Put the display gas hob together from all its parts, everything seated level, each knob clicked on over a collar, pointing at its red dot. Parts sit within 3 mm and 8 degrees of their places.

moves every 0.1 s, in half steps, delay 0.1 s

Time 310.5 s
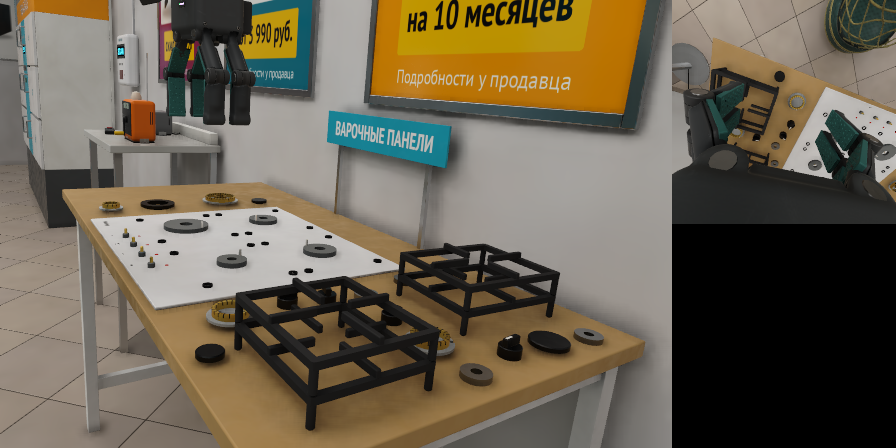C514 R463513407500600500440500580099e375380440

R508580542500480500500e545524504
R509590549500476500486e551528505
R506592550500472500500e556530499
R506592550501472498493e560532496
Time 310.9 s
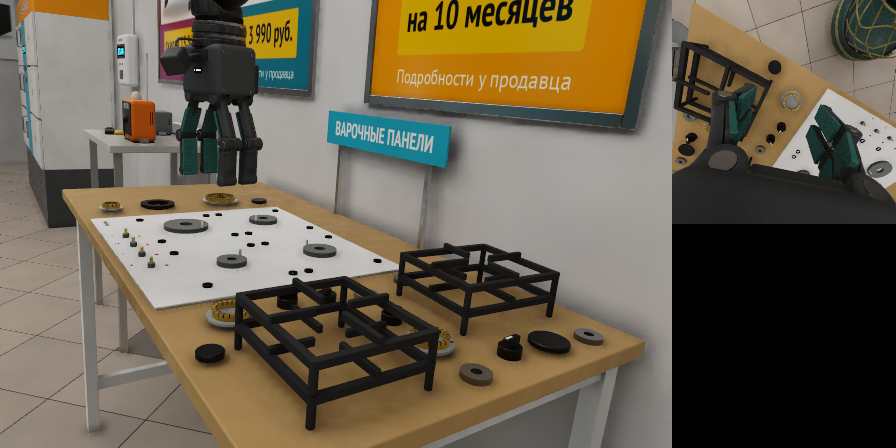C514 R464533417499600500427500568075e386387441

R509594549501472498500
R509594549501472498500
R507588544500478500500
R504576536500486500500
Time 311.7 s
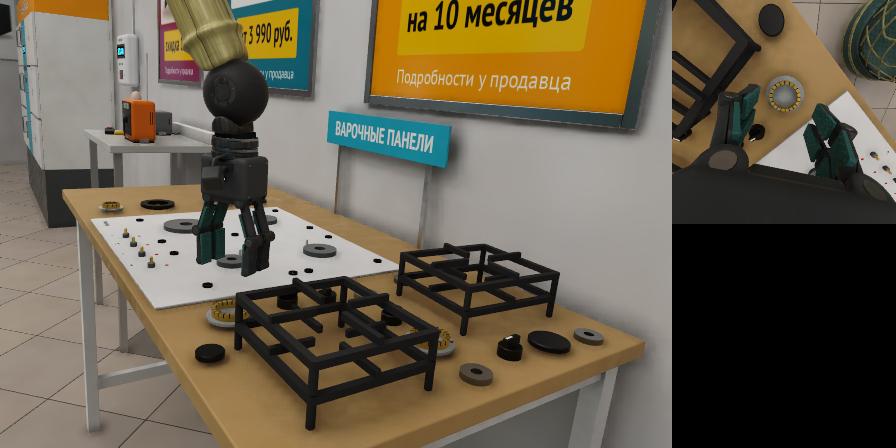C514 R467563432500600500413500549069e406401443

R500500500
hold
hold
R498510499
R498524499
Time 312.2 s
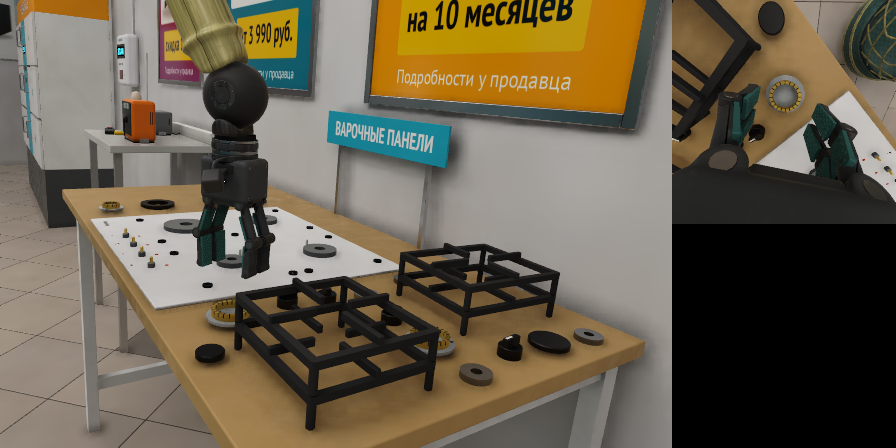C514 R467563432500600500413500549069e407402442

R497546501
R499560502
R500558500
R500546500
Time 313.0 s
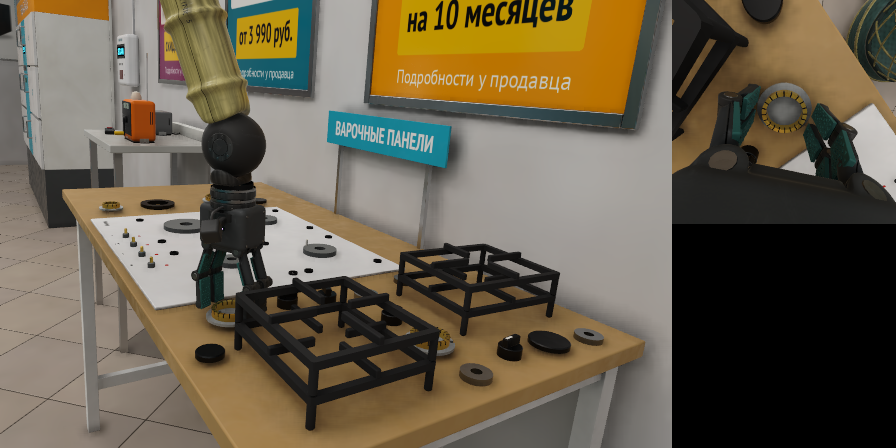C514 R467580432500600500413500549069e418412441

hold
hold
R498498499500500500460
R500500500500500500460
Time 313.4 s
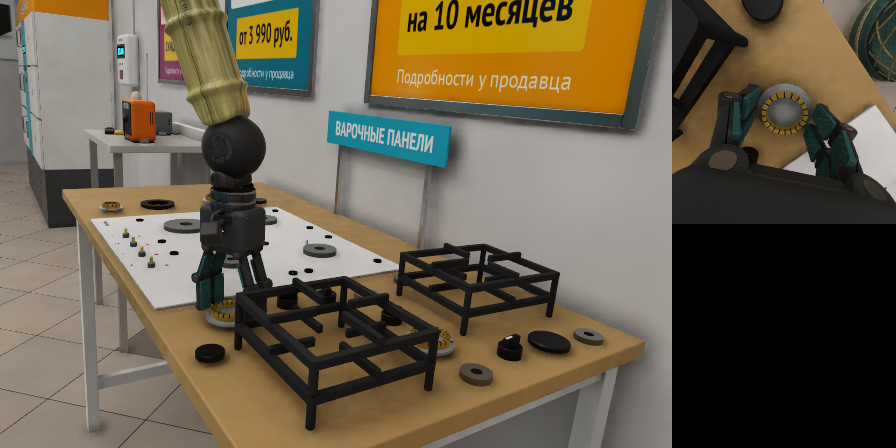C514 R467580431500600500413500549069e418412440

R500500500500500500460
R499500502500500500460
R499500502500500500490
R500500500500500500490
R500500500500500500490
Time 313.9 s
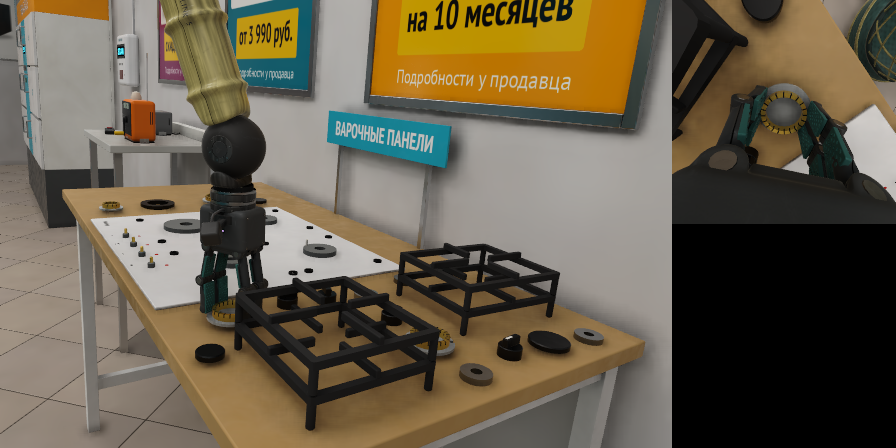C514 R467580431500600500413500549053e418412440

hold
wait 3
R498486499
R499470502
R506452519500496500500
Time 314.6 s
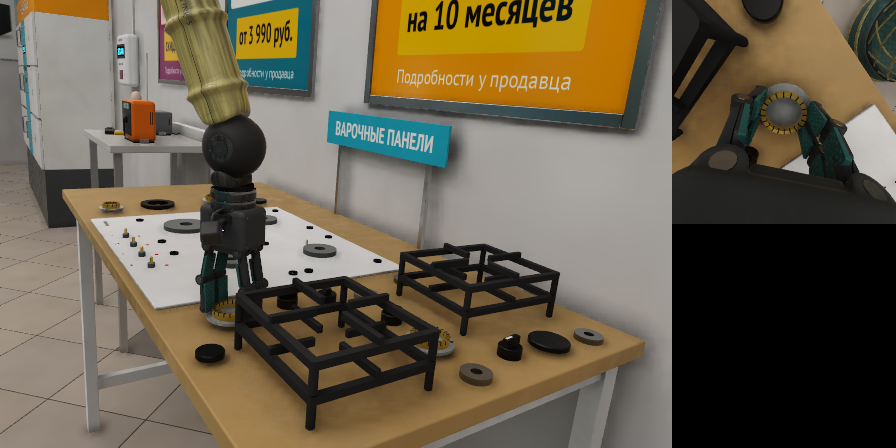C514 R467578431500600500413500549053e416410440

R513442540500492500500
R521456564500480500500e459490546
R527478581500470500500e474508547
R529492581500464500500e488514537
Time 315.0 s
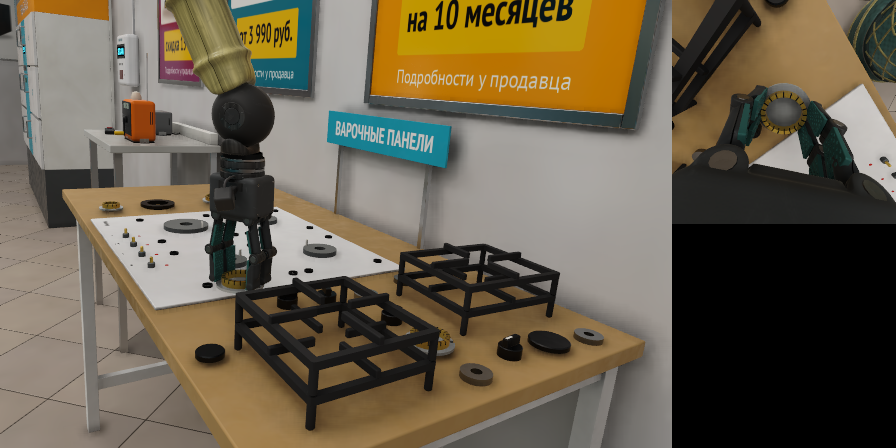C514 R470568442500600500408500539053e408408449

R529496577500462500500e496514525
R527496576501462498500e501516521
R527496576501462498500
R527500576500462500500
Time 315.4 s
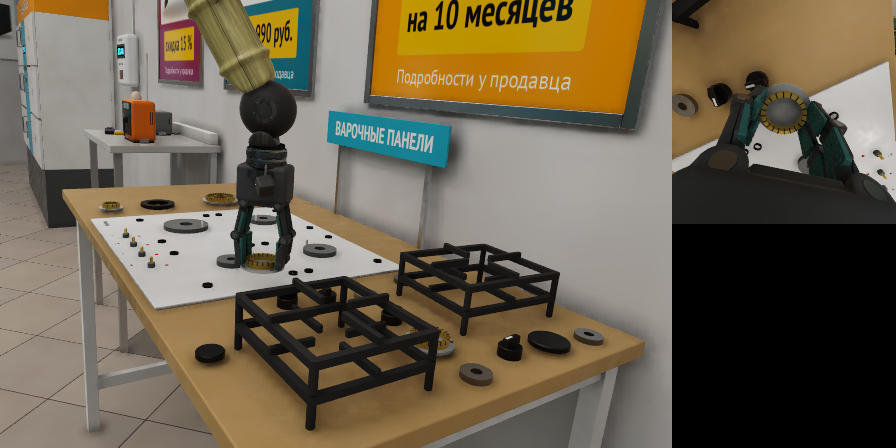C514 R477567459500600500401500511053e407411455

R525502575500462500500
R527500576501464498500
R528500574501464498500e507524517
R526500573502462501500e509526518
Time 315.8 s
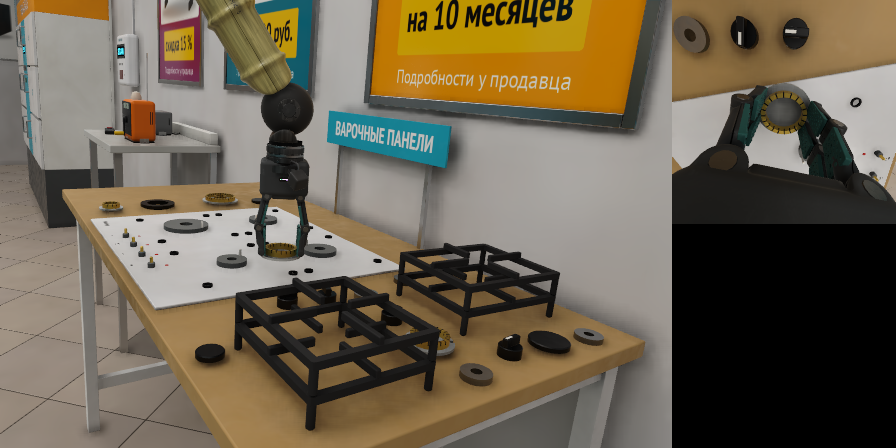C514 R483568476500600499402500483053e409417460

R525500575502462501500e512528517
R527502576501462498500
R527502576501462498500
R526502573501464498500
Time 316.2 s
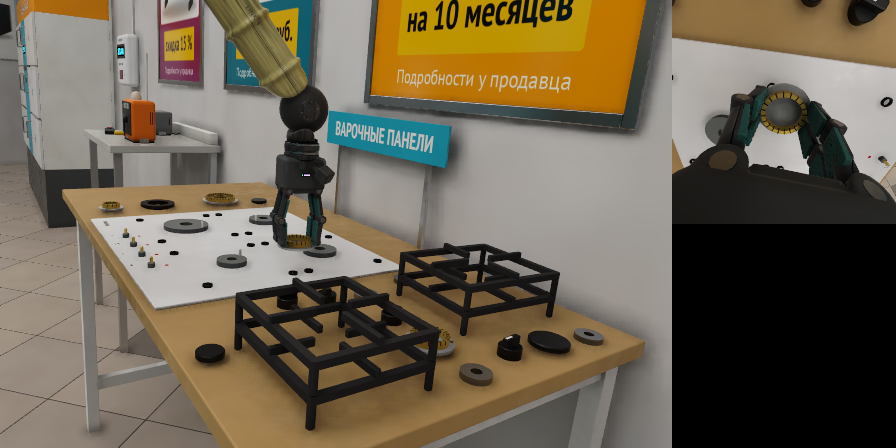C514 R488568493500600500411500455053e411424464

R525504575501464498500
R525506575500468500500
R525506575502474501500
R521508560503484499500e510540521
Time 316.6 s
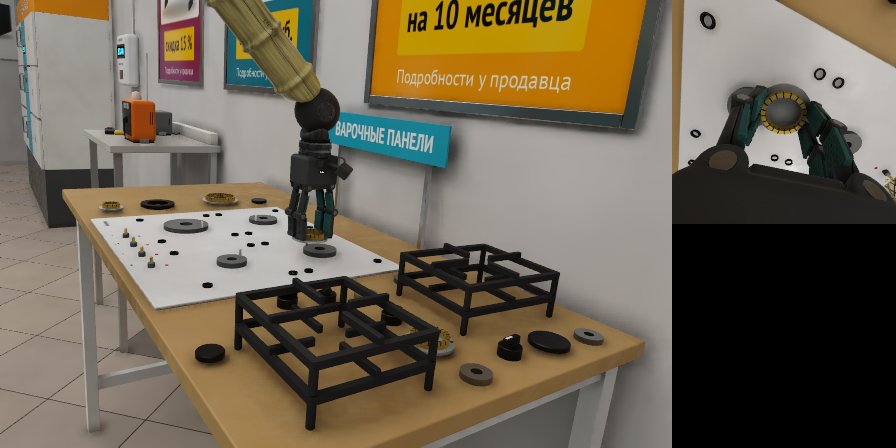C514 R494569509500600499425499433053e415433467

R516506544501494498500
R510506530501498498500
R506506519
R504506511
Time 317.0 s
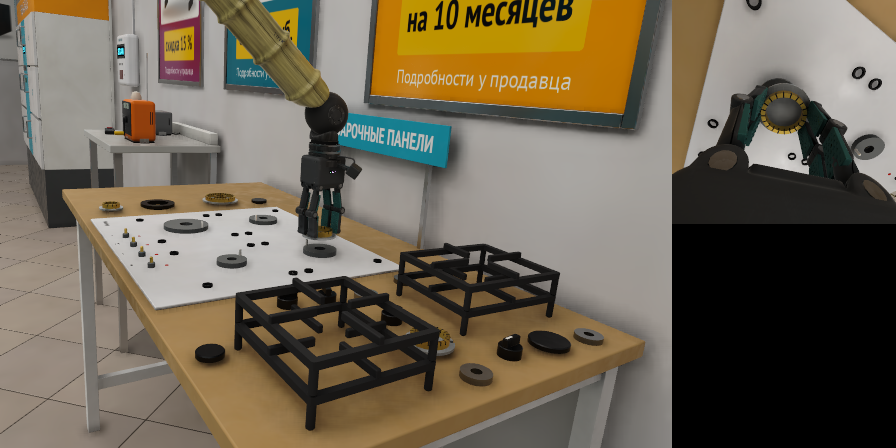C514 R497571518500600500429500429053e416439471

R502504505
hold
hold
hold
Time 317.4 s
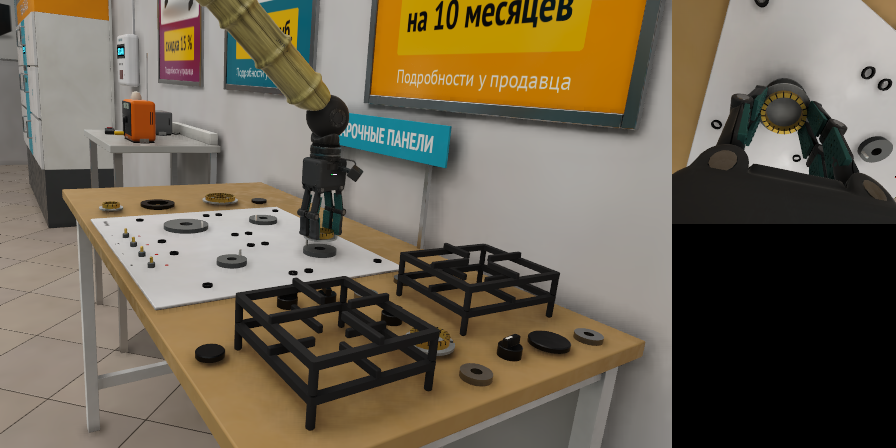C514 R498572519500600500429500429053e416440471

R500500500
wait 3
R498502499
R500504500
R500506500
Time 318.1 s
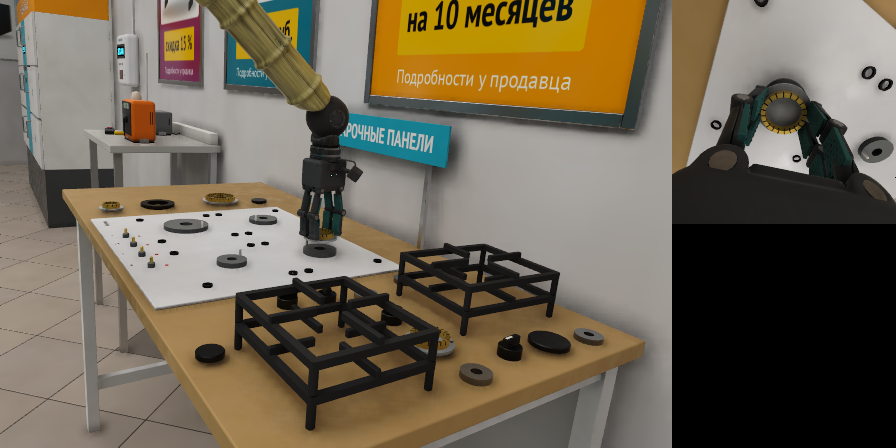C514 R498572519500600500429500429053e416440471

R500508500
R500510500
R500510500
R500508500
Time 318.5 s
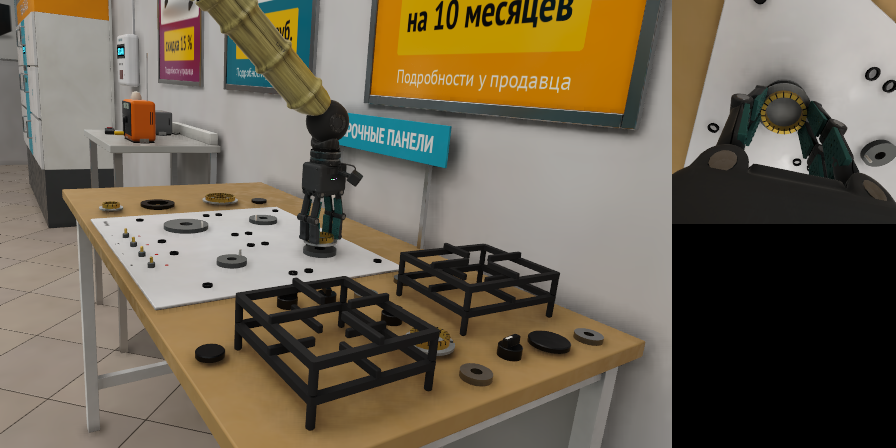C514 R498575519500600500429500430053e417442471

R500508500
R500508500
R500508500
R498508499
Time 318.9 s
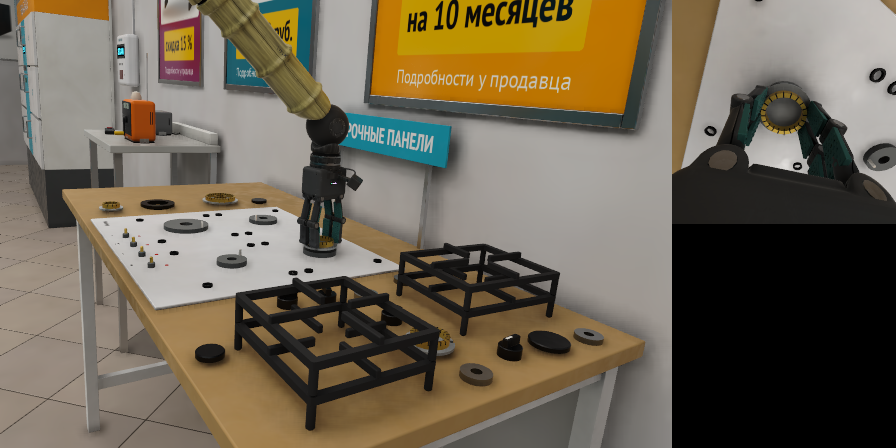C514 R498577519500600500429500430053e417443471

R497508501
R499506502
hold
hold
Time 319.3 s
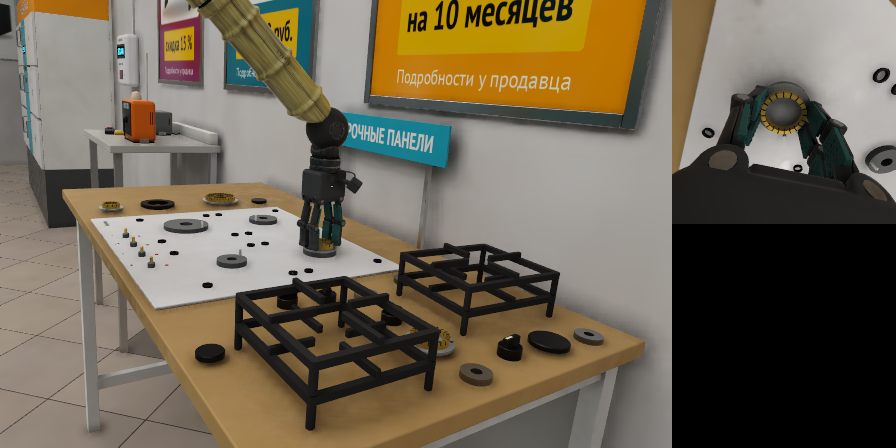C514 R498578519500600500429500429053e418444471

R500502500500500500513
R500500500
hold
hold
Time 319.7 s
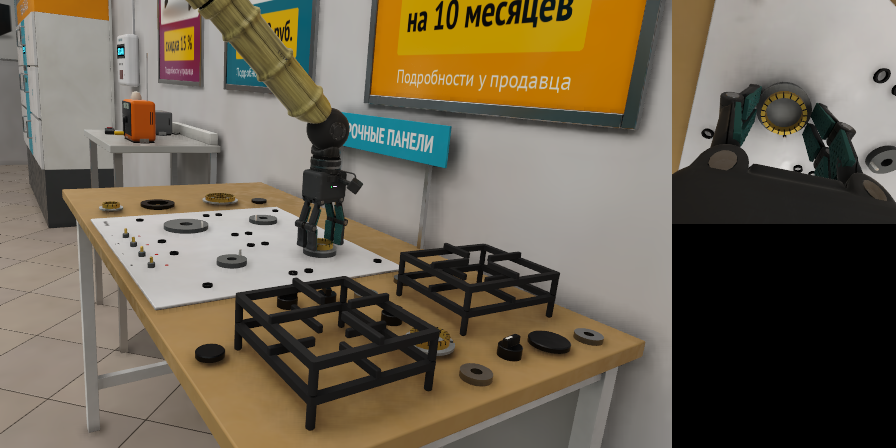C514 R498578519500600500429500429066e418444471

R498498499
hold
hold
hold
R500486500
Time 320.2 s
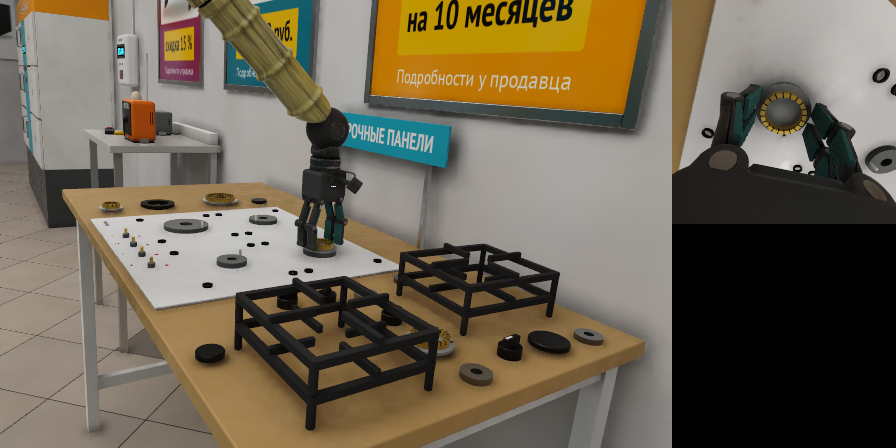C514 R498578519500600500429500429066e418444471

R495472502
R470466514
R444468528500500500497
R420476538500500500497e445460530
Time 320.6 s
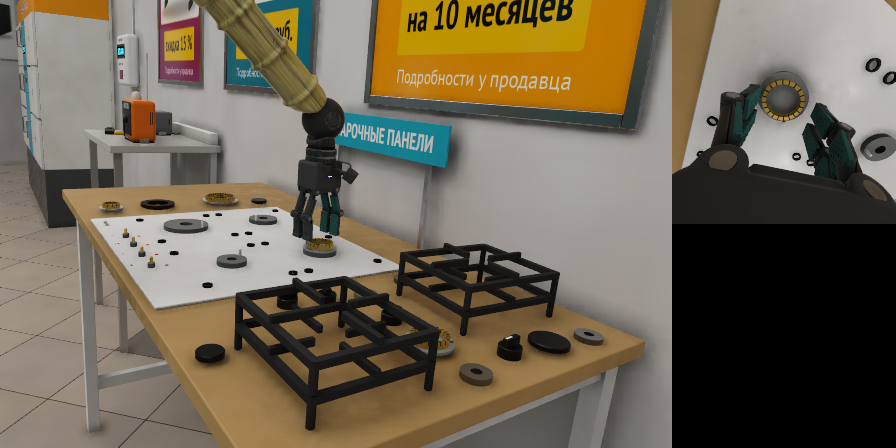C514 R492572522500600500429500430066e413437473

R406484545
R402490547
R402492547499500502495e447470525
R402494547e463470511
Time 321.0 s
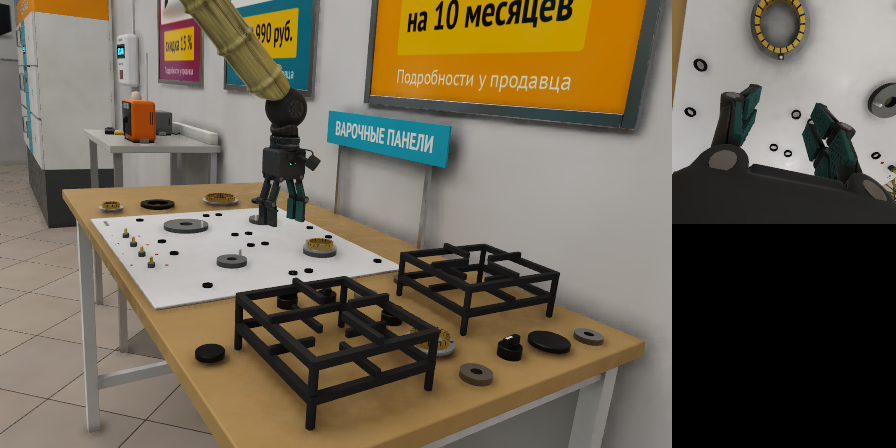C514 R468569534500600500429500429061e400429480

R400494548e473470500
R402492549e480472495
R402494547e484478496
R402494547e482480500
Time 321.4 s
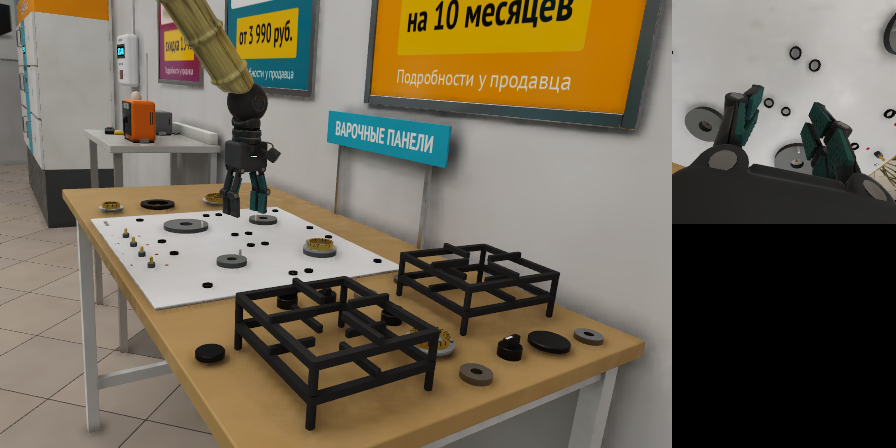C514 R449567543500600500429500429061e394423480

R400496548500500500496e485486499
R402494549e493490496
R402494547499500502496e494492499
R402494547e487496507
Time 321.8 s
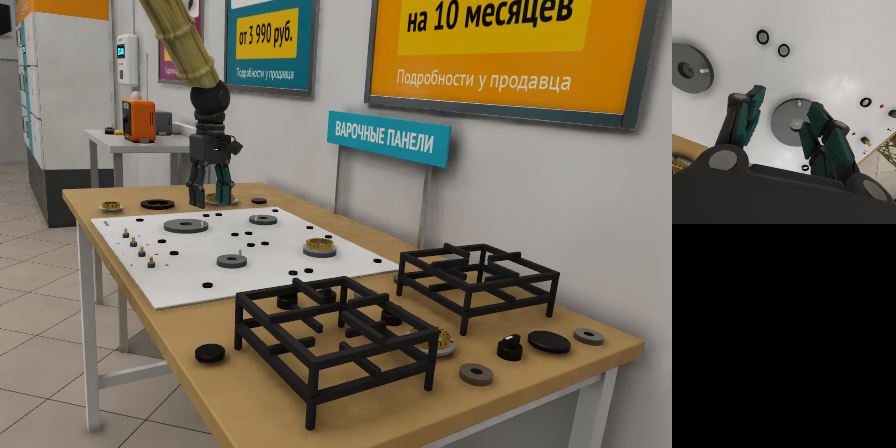C514 R427566554501600500429500429056e390420480

R402496549e490500506
R402494549e498504504
R402494547e503508504
R403496546e506514505
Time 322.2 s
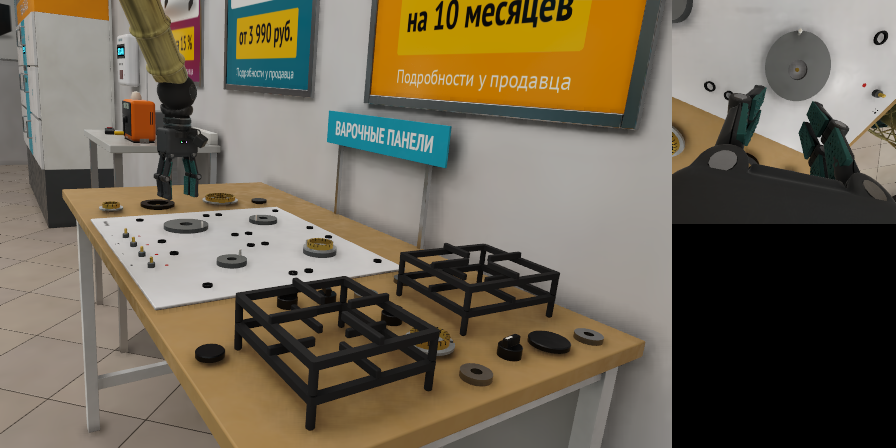C514 R405565564501600499429500429056e388421482

R402496547e507518508
R402494549e504522513
R401496546e497524519
R401498546e501532521
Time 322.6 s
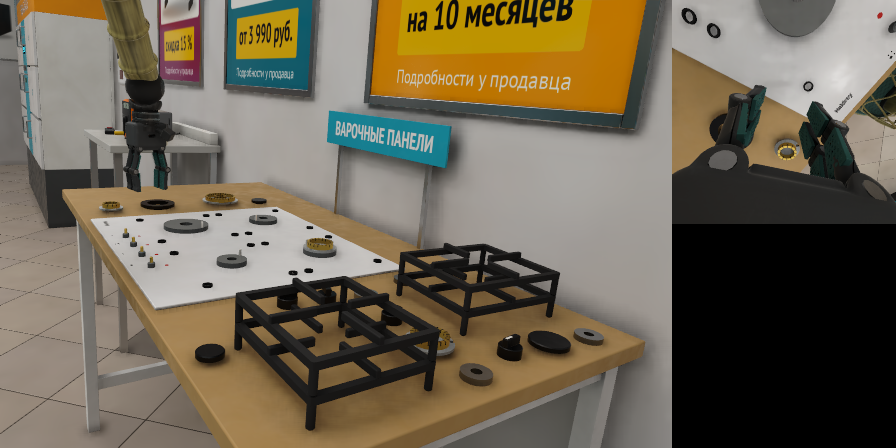C514 R384564575500600499429500429056e388426486

R404500548e507540521
R414504542e510546521
R429508534e511546519
R451510522e511538514
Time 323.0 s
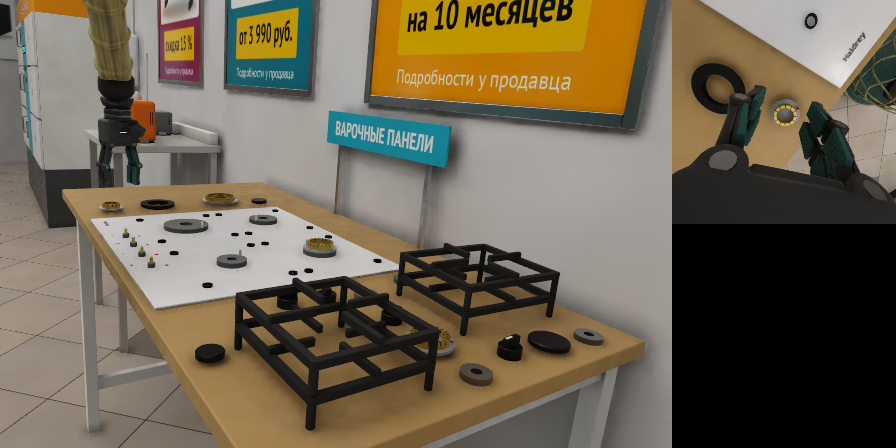C514 R365565584501600499429500429056e389435491

R473510513e509526509
R488506505
hold
hold
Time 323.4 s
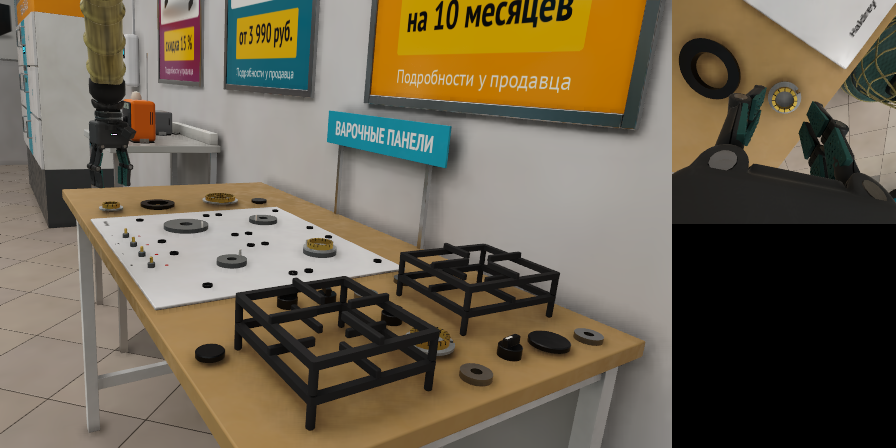C514 R361566586500600500429500429056e390439492

hold
hold
R500502500502506501500e505504498
R500506500502516501500e510510498
R500508500500532500500e509512500
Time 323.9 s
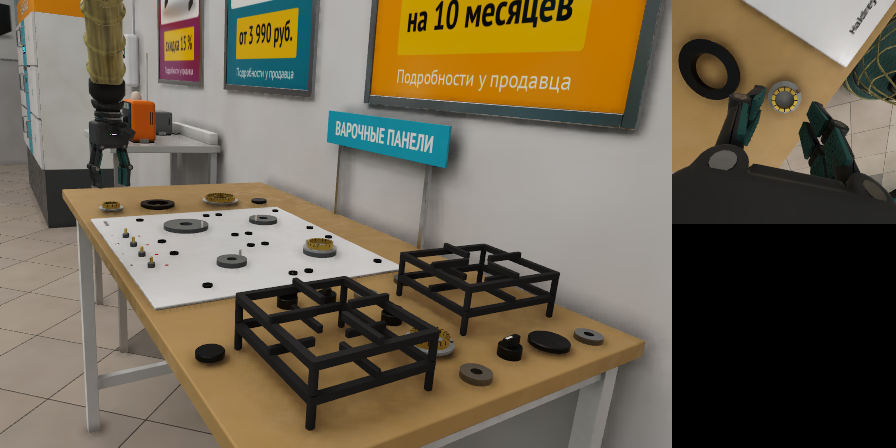C514 R361567586500600500425500434056e391440492

R500506500500546500500e501504503
R498508499500552500500e506508501
R498508499500554500500e501506503
R500508500500556500500e502506501
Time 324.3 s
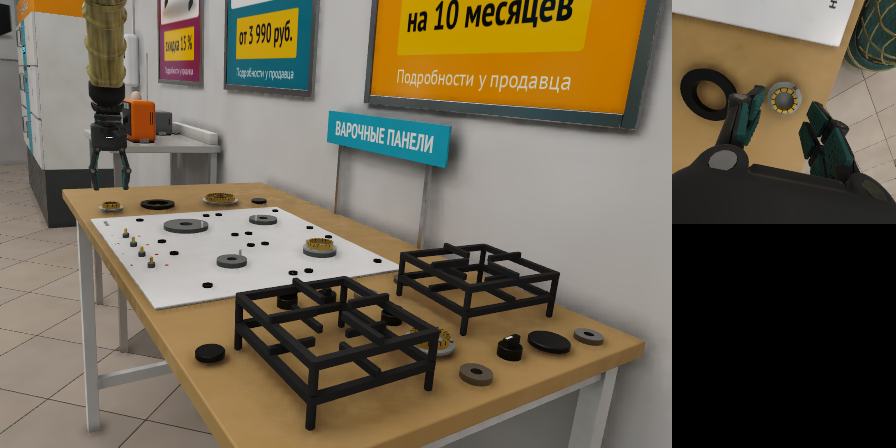C514 R361569586500600500404500471056e392441492

R500506500500556500500e504508500
R500508500500556500500e499504502
R500508500500556500500e504508502
R500506500500556500500e501504503
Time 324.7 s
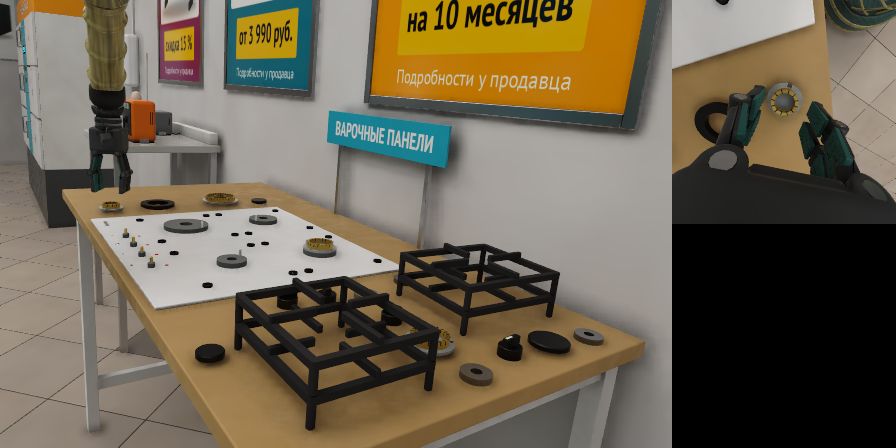C514 R361570586500600500400500509056e392443493

R501508498500556500500e502506501
R498512499500552500500e506512501
R498516499500544500500e503512504
R500526500500526500500e508524506
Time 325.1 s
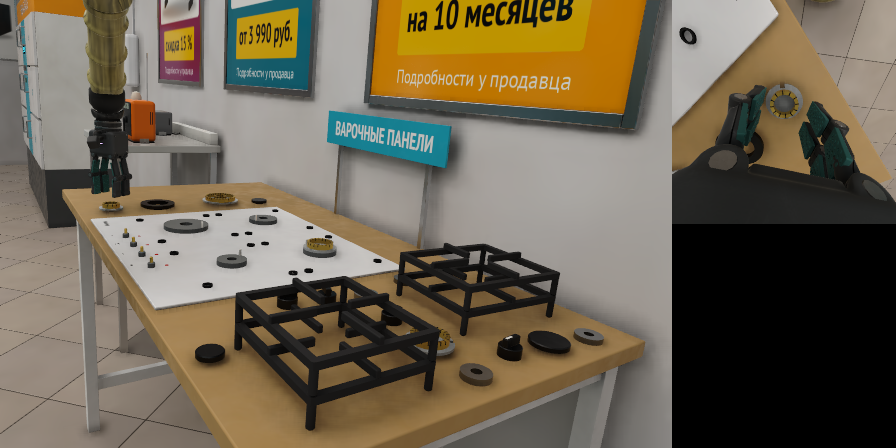C514 R361573586500600500411500546056e393445493

R500536500e520542505
R501532498e516534504
R500520500
hold
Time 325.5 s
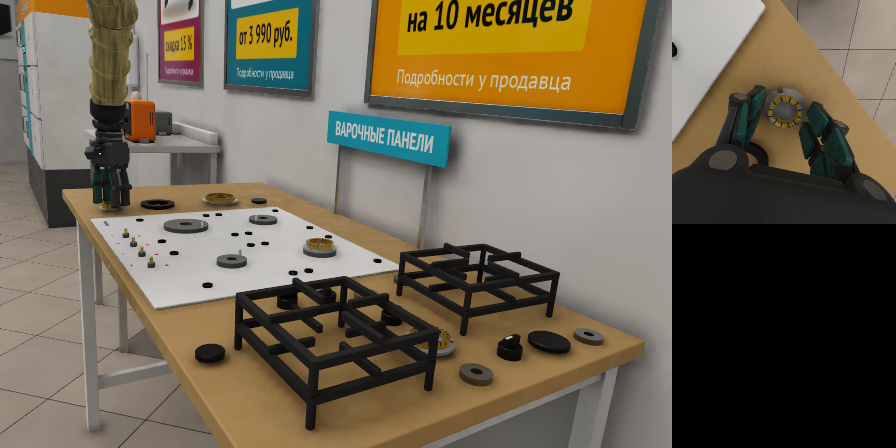C514 R361579586500600500413500550056e396451494

R498502499500500500460
R501500498500500500460
R502500501500500500460
R500500500500500500461
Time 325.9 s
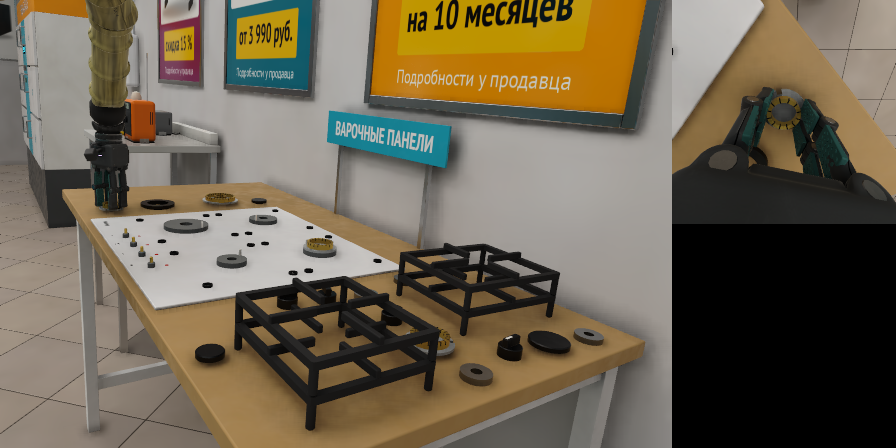C514 R361580586500600500413500550038e395451494

hold
hold
hold
R500486500
R501472498
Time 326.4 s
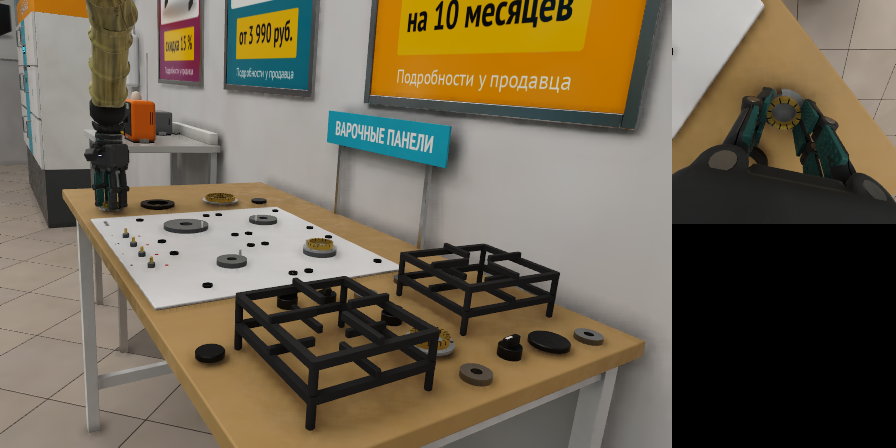C514 R361579585500600500413500550038e395451494

R511454487500498500500
R524444474500494500500e525458463
R551452452500478500500e553466444
R572472431499460502500e573478429
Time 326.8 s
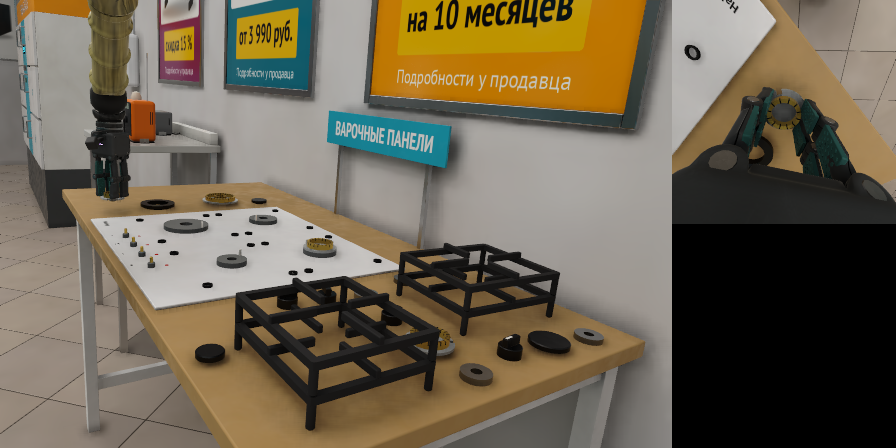C514 R365569582501600500411500546038e401443486

R576486428499448502500e579492428
R570494432498440499500e572502431
R564498436498438499500e567506433
R564498436498438499500e564508431
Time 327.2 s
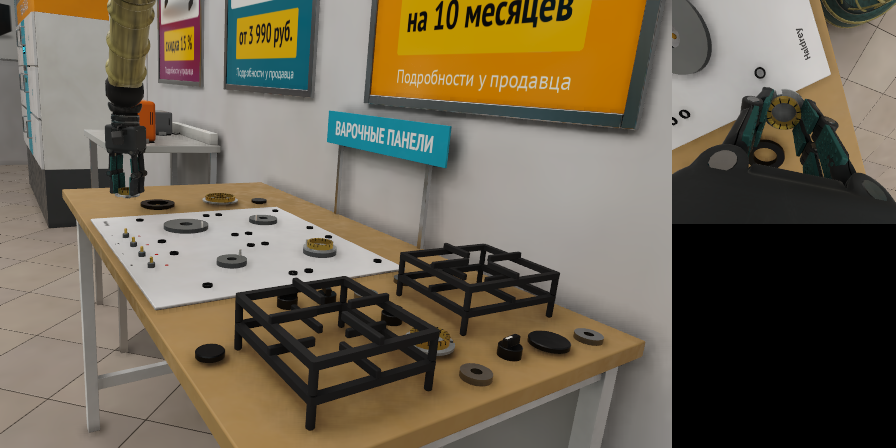C514 R381566566500600501400500506038e418442470

R568496436498438499500e561508428
R568498436500438500500e557510426
R565498437500438500500e555512425
R564500436498438499500e551514425
